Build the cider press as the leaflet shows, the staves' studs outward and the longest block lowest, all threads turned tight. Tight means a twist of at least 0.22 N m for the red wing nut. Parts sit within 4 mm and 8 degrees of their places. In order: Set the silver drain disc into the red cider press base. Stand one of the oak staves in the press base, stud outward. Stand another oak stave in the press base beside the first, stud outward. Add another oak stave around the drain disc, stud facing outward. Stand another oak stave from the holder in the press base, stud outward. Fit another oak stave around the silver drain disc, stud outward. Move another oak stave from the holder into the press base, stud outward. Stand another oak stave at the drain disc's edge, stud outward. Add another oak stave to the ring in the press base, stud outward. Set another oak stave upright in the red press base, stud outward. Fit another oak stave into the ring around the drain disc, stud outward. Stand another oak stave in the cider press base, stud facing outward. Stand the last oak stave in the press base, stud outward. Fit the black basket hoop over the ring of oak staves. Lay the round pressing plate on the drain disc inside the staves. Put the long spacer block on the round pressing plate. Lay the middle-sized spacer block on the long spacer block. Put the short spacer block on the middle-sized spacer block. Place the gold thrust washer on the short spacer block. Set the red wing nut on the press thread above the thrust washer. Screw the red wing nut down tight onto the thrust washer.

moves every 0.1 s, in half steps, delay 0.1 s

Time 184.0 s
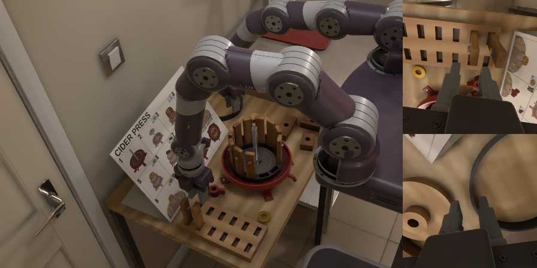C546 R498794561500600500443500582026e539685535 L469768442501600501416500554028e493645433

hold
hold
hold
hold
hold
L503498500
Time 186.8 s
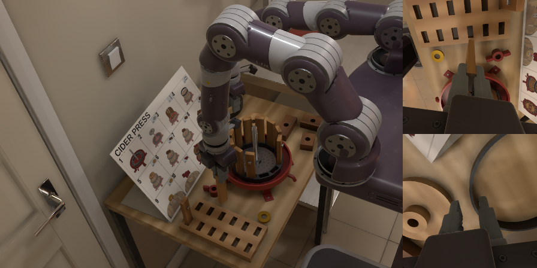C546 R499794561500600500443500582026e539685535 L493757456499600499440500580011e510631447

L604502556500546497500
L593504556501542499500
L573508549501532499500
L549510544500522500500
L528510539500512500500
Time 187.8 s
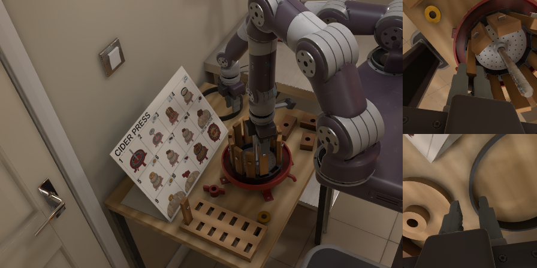C546 R498794561500600500443500582026e539685535 L519759476500600500475500597011e527633463

hold
hold
L500500497
hold
L500498497
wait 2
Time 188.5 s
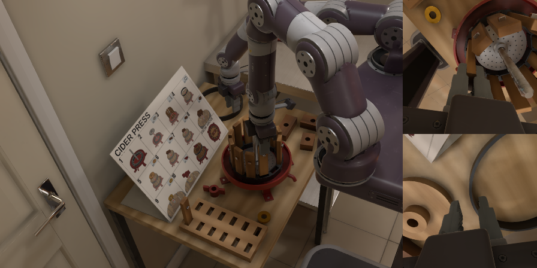C546 R499794561500600500443500582026e539686535 L519759476500600500475500597011e526634463

hold
L503502497
L503506497
L502508496
L500510497
L501510499
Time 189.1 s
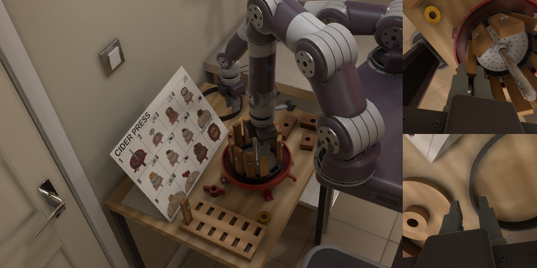C546 R499794561500600500443500582026e539686535 L519761476500600500475500597011e526635464

L503508497
L503508497
L501508499
L501508499
L500508497
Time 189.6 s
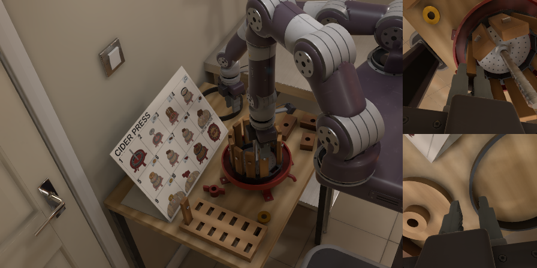C546 R499794561500600500443500582026e539685535 L519764476500600500475500597011e525638465

L500508497
Re501504499 L501508499e500512497
L501504499e501508499
Le499504501
hold
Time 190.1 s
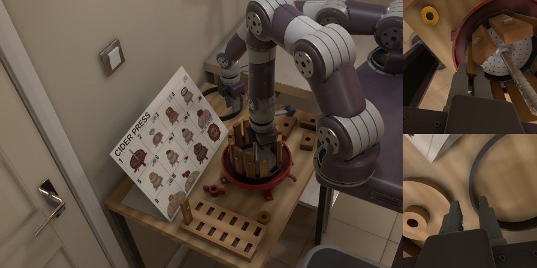C546 R498794561500600500443500582026e539685535 L519766476500600500475500597011e525640465

hold
L501500499500500500517
hold
hold
L502498496
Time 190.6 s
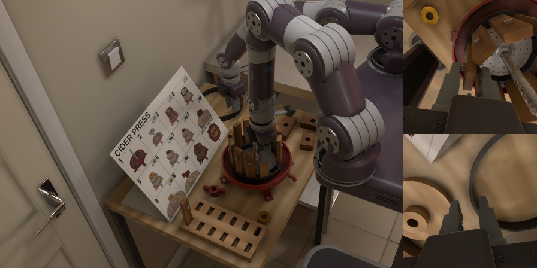C546 R499794561500600500443500582026e539686535 L519766476500600500475500597028e525640465

L502494496
L501480499
L500462497500504500500
L496448496500524500500
L488446490500548500500
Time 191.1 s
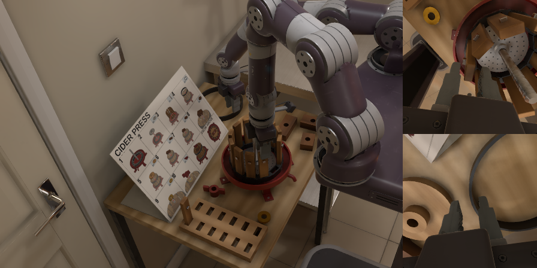C546 R499794561500600500443500582026e539686535 L519759475500600500483500599028e527633462

L458470476500570500500
L428498461500588500500
L408516454500596500500
L405522451499598501500
L404522450499600501500
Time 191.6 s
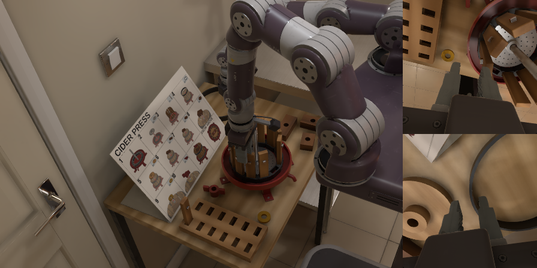C546 R498794561500600500443500582026e539686535 L500758466501600501558499581028e514633453

L406522449499602501500
L408524449500600503500
L408524452500598503500
L408524454498596504500
L412522453498592504500
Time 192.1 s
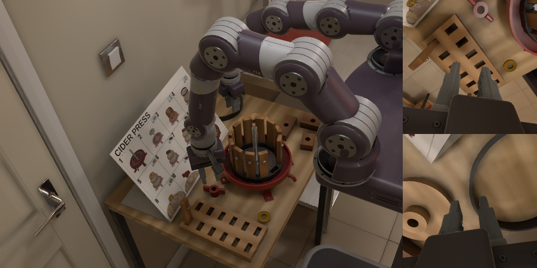C546 R498794561500600500443500582026e539685535 L475764454501600501600499502028e498642442

L426518459499580501500
L440514468499566501500
L457510477500546503500
L472506485500530503500
L488504492500516503500
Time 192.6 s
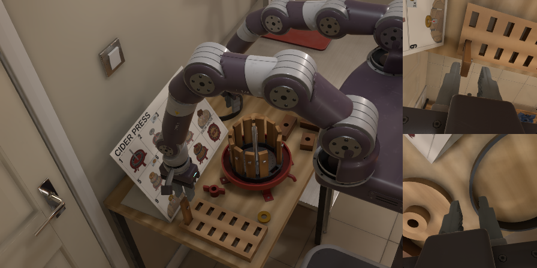C546 R498794561500600500443500582026e539685535 L460768447501600501587500450028e491649435

hold
L501498499499500501500
hold
hold
hold
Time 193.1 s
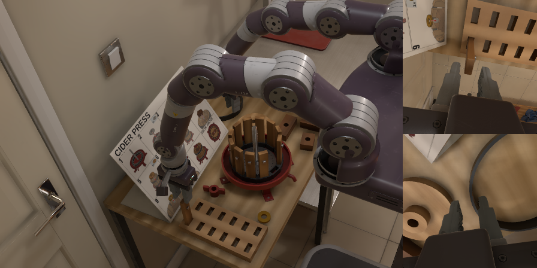C546 R498794561500600500443500582026e539685535 L460768446500600500586500448028e491649435

hold
L503498500
hold
L503498500
L503498500
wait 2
L503514500
L501532499
L500536500
L501532499
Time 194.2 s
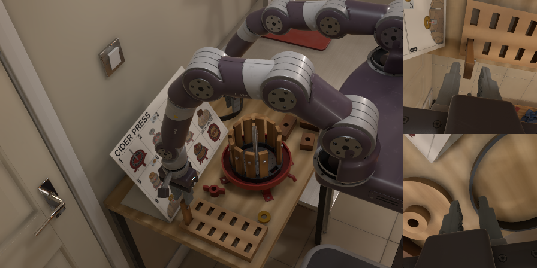C546 R498794561500600500443500582026e539685535 L460773447500600500586500448028e489654436

L503522500
L503510500500500500472
hold
L501498499
hold
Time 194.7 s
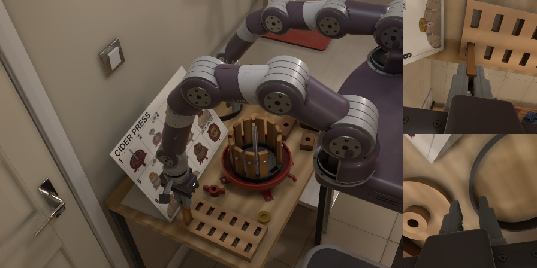C546 R498794561500600500443500582026e539685535 L460777447500600500586500448011e489657436

L501494499
L503478500
L506456500
L518436502
L537426507500504500500
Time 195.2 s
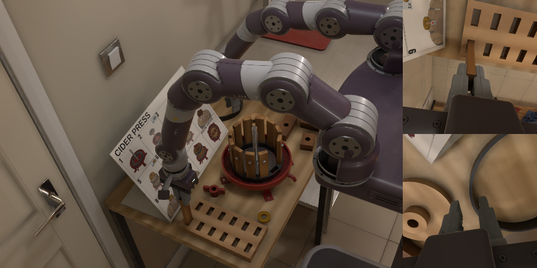C546 R498794561500600500443500582026e539685535 L461769447500600500586500448011e491649436

L572432515500508500500
L604446523501510499500
L621464530500512497500
L626480533500512497500
L628492534500512497500
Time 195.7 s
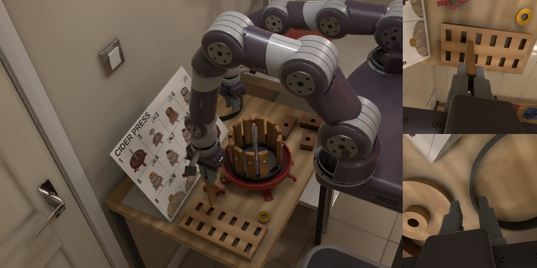C546 R499794561500600500443500582026e539686535 L487757453499600500581501441011e506633442

L626498536500512497500
Re501504499 L625498540500512497500e570492549
Re503504497 L623498544500512500500e586498543
L614500555500514500500
L600502563500512500500
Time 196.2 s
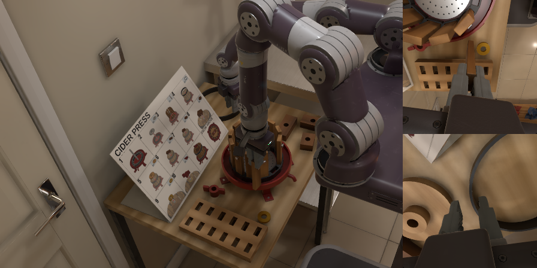C546 R499794561500600500443500582026e539686535 L518757465499600500573501432011e526630455

L570506566499510499500
L538512561501506499500
L512512551501504499500
L500508538
L498504521
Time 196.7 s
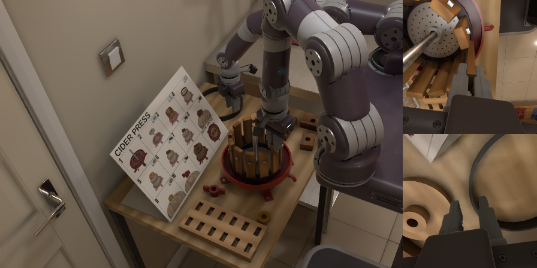C546 R498794561500600500443500582026e539686535 L528759480500600499569500428011e534634464

hold
hold
hold
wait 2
L500498497
hold
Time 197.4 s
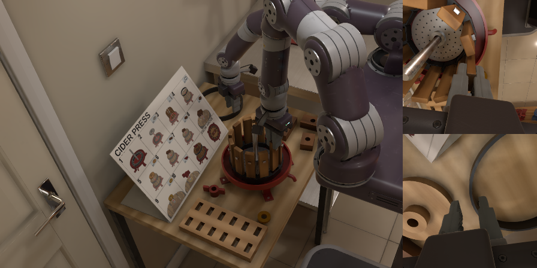C546 R499794561500600500443500582026e539686535 L527759480500600500569500428011e534634465

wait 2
L502502496
L502506496
L502508496
L502508496
L502508496
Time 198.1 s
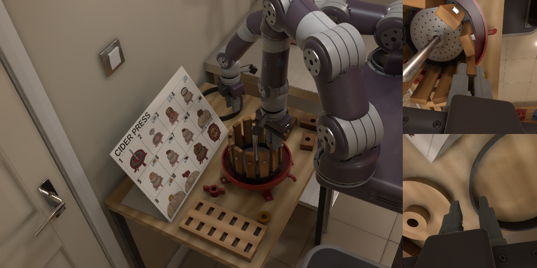C546 R499794561500600500443500582026e539686535 L528761480500600500569500428011e534636465

L501508499
L501510499
L501510499
L501508499
L501508499
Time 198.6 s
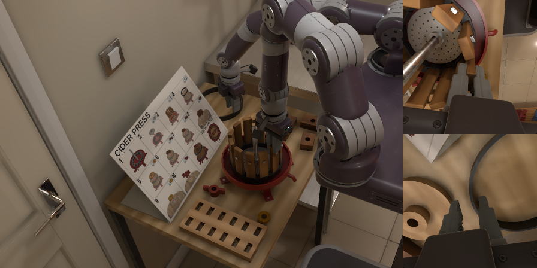C546 R499794561500600500443500582026e539686535 L528764480500600500569500428011e533638467

L500508497
L500510497
hold
L501502499
hold
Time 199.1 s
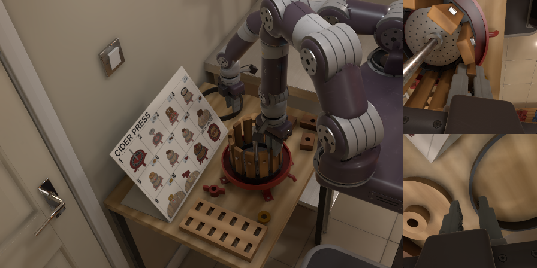C546 R499794561500600500443500582026e539686535 L527766480500600500569500428011e533640467

hold
R500514500 L501498499500500500517
R499530501 L501496499
R500536500 L500478497
R501530499 L500454494
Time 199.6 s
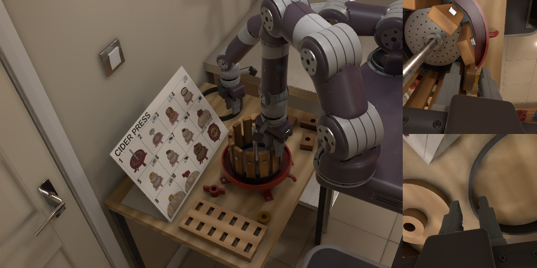C546 R498799561500600499443501582026e540693535 L528766480500600500569500428028e533639467

R503520497 L489434480
R502510496501500499475 L473426459
L452440428
R500496497501500501500 L433460404
R499478499 L424474393
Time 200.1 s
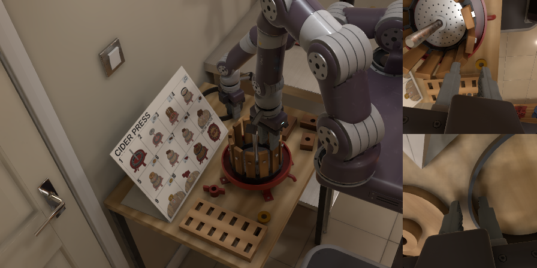C546 R498803561501600500443500582026e541697534 L520750469500600500569500428028e528624451

R501456499 L422482390
R507428496 L423488388
R512404495 L425492390
R520390487 L429494394
R532386476 L435494402
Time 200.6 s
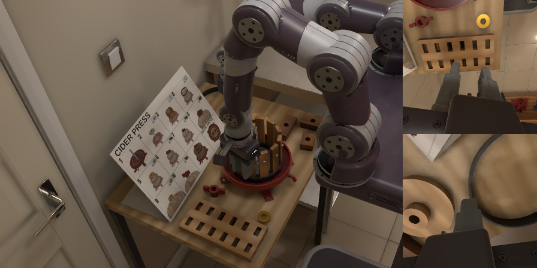C546 R499786561499600501443499582000e539672535 L499746441501600501569500428028e515621430

R542392460 L452496425
R547400445 L468498451
R551414428 L484498474
R550424415
R546436405
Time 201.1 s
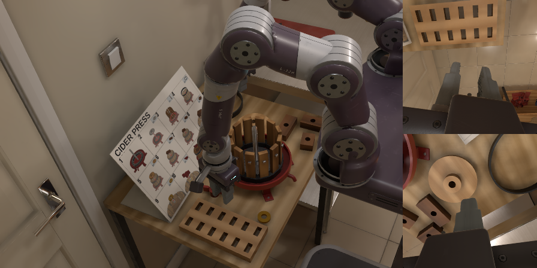C546 R510760547499600501443499582000e544641526 L489745427501600501569500428028e511622422

R543446397
R539456390 L501500499
R536462387
R532468385
R528474384
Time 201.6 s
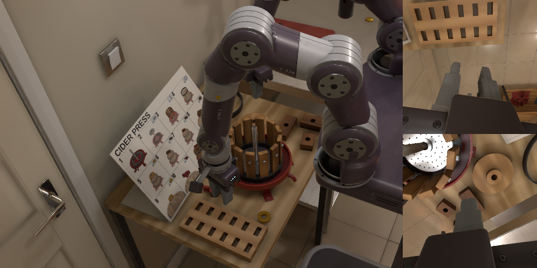C546 R520747518499600501443499582000e549625508 L489746427500600500569500428028e511622422

R525480381
R523486381
R518494379
R517502386
R513520411
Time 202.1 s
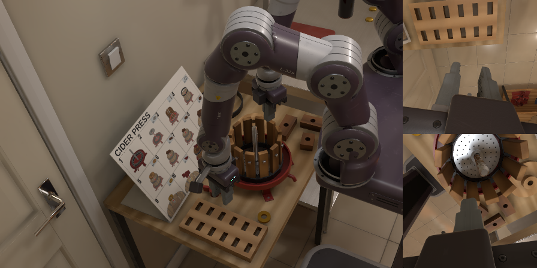C546 R525744487499600501443499582000e552622486 L489746427500600500569500428028e511622422

R509540442
R505546473
R502540493
R503524500
hold
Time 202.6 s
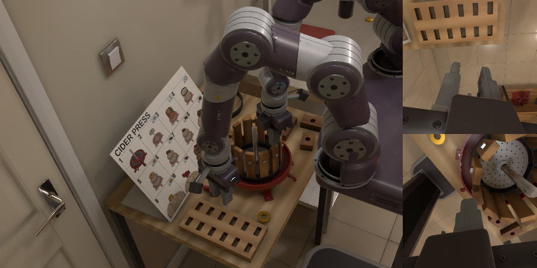C546 R526754476500600500443500582000e547629480 L489746427500600500569500428028e511622422

R504498499500500500500
hold
hold
hold
R501500501
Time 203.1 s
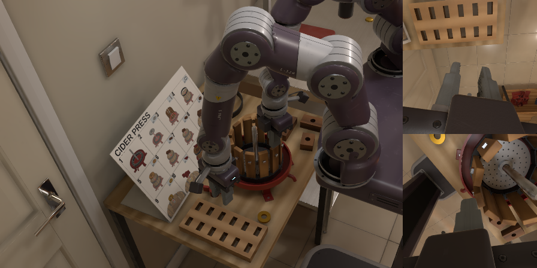C546 R526754476500600500443500582000e547629480 L489746427500600500569500428028e511622422

L506498503
L506496503
hold
L503498503
hold
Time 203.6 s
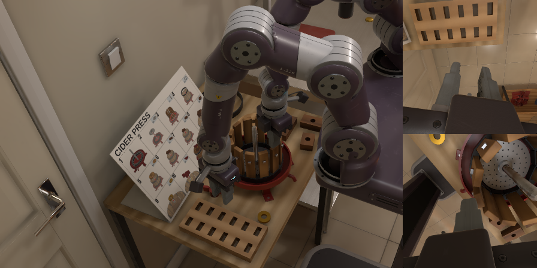C546 R526754476500600500443500582000e547630480 L489745428500600500570500428028e511622422

hold
R500482508500500500510
R496466523500500500508
R487464553
R476476583500500500505
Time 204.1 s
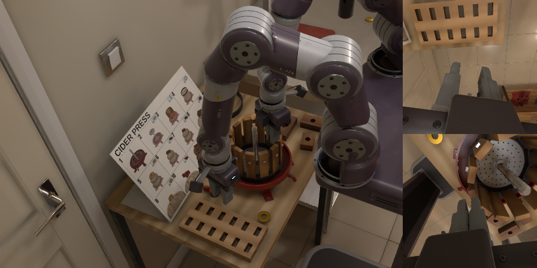C546 R524749482500600500443500582006e549626485 L489746427500600500569500428028e511622422

R467494602
R464510613500500500508
R465524615
R466534613501500501504
R466540611
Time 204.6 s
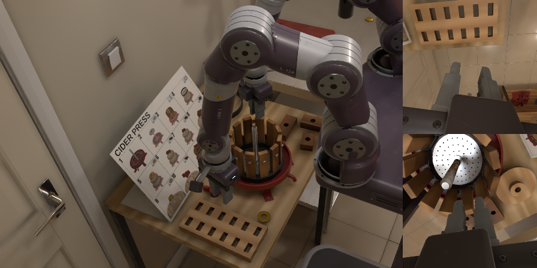C546 R515752511500600499443501582020e544632505 L489746428500600500569500428028e511622422

R465544609503500500505
R467550608
R468556606
R468562604
R470566599503500503500
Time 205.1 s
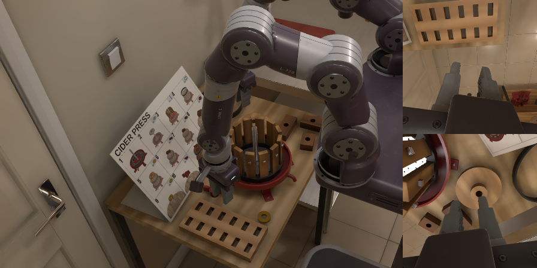C546 R505766539501600499443502582025e539650524 L489745428500600500569500428028e511622422

R471574595
R473580585
R479584569
R485584552
R492568529
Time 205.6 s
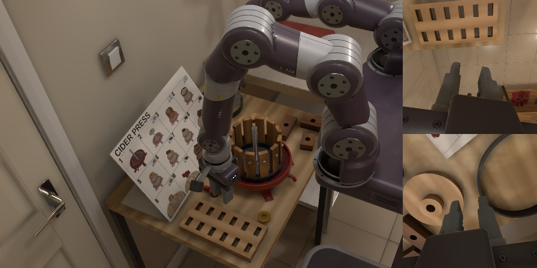C546 R499788560501600499443501582025e539679535 L489745428500600500569500428028e511622422

R497548511
R500524503
R501508499
hold
hold
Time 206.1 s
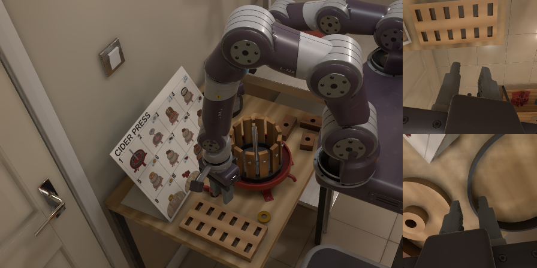C546 R498795561500600500443500582025e540688535 L489745428500600500569500428028e511622422

R501514499
R503530497
R503536497
R501530499
R501520499
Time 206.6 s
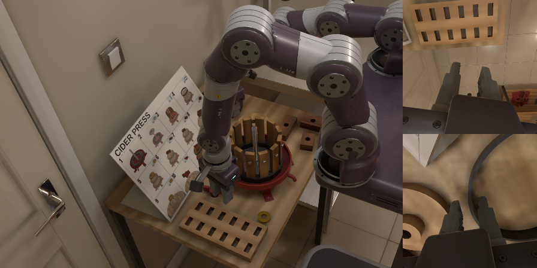C546 R498802561501600500443500582025e541696534 L489745428500600500569500428028e511622422

R503510500
R503502500
hold
R501498499500500500475
R501498499
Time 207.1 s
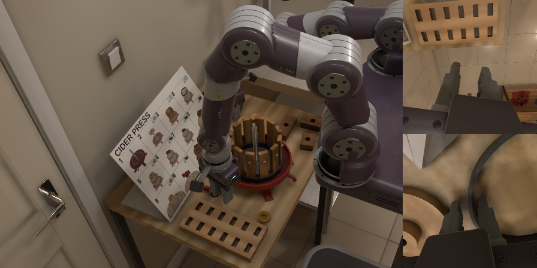C546 R498803561500600500443500582017e541698534 L489745428500600500569500428028e511622422

hold
hold
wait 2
R503478500
R504454499
R503422500
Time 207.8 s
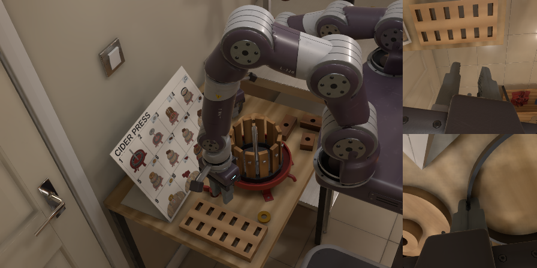C546 R498801561501600500443501582004e540693534 L489746428500600500569500428028e511622422

R509400495
R519386488
R531384477
R541388462
R546396446
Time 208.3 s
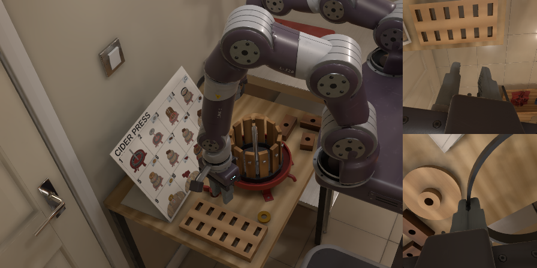C546 R503774558500600500443500582005e541659533 L489746428501600500569500428028e511622422

R549410430
R547422415
R543434405
R542444398
R538452391
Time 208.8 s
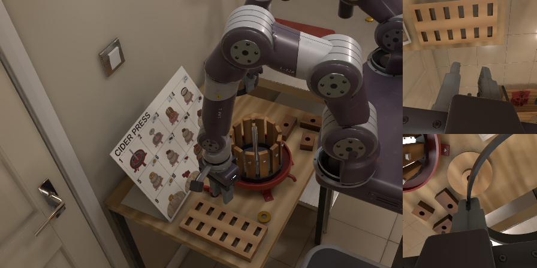C546 R515754536500600500443500582005e547634519 L489745428500600500569500428028e511622422

R534460389
R529466385
R528472384
R524478382
R521484379
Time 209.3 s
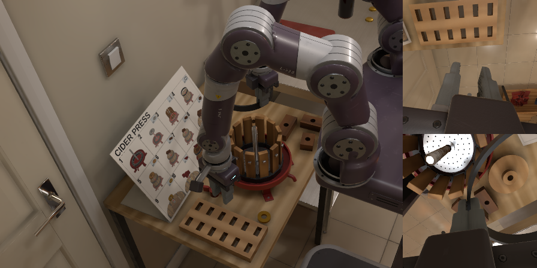C546 R523745506501600500443500582005e552623499 L489746428500600500569500428028e511622422

R517490380
R515498387
R512520413
R508538444 L503498500
R502542473
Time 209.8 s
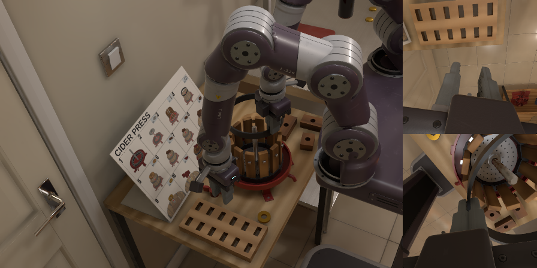C546 R526747478501600500443500582004e551626482 L489745427500600500569500428028e511622422

R502538493
R503522500
hold
hold
hold
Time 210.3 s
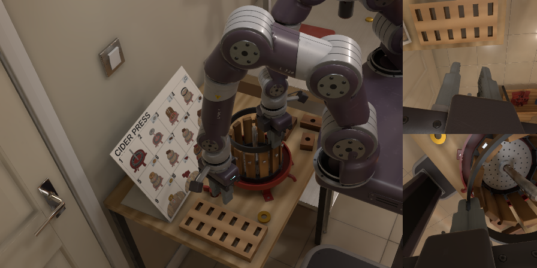C546 R526754476501600499443501582004e548630481 L489746428500600500569500428028e511622422

hold
hold
R501498504503500503500
hold
R504496502
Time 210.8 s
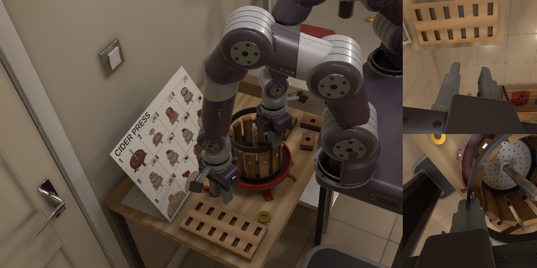C546 R526754476500600500443500582004e548630481 L489746428500600500569500428028e511622422

Re486492500
Re486496500
Re487498498 Le501500499
hold
R501500501
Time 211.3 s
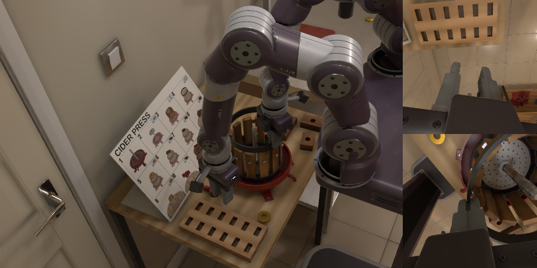C546 R526754476500600500443500582004e546629480 L489745428500600500569500428028e511622422

R501504501
R500506503
R500508503
R500508503
R501508504
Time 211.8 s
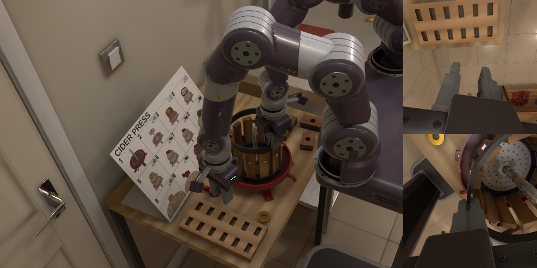C546 R526756477500600500443500582004e544632480 L489746428500600500569500428028e511622422

R503508503
R501508501
R501508501
R501508501
R503504500
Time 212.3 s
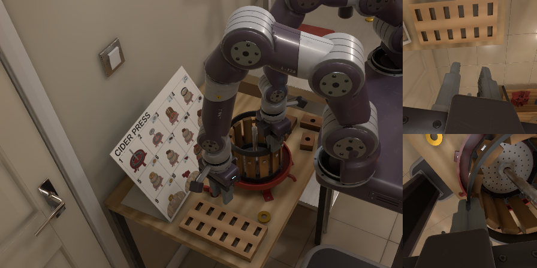C546 R526759477500600500443500582004e543634480 L489746428500600500569500428028e512622422

R503500500
hold
hold
R501498501500500500514
hold
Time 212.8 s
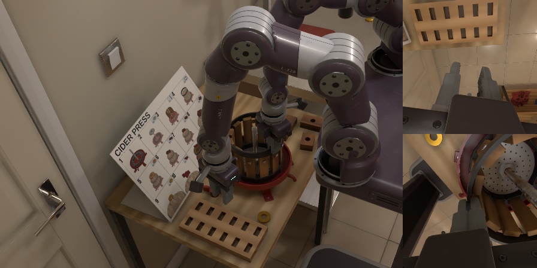C546 R526760477500600500443500582004e542635480 L489746428500600500569500428028e511622422

hold
hold
R504496502
R506480503500502500500
R507462510500504497509
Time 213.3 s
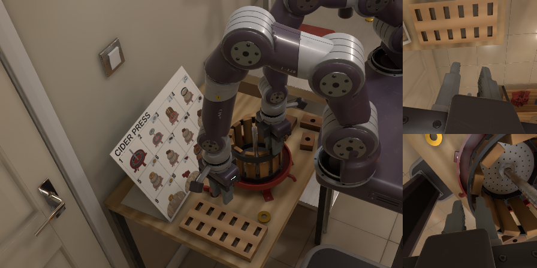C546 R526759477500600500444500583018e543633480 L489746428500600500569500428028e511622422

R516454537502508496500
R527456570504512493510
R525474597506514489500
R516492617509516486510
R503510623510518485500
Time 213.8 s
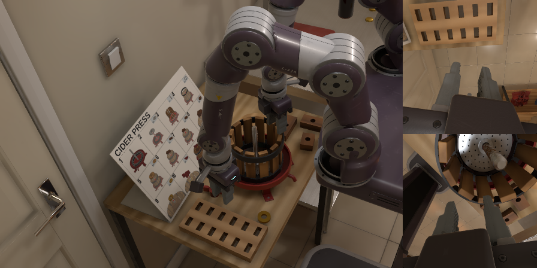C546 R530750497508600503453501588048e547626494 L489745428500600500569500428028e511622422

R490520621508518485510
R479532615508516485500
R472542608508516485507
R465552601506518486500
R461562593506518486500
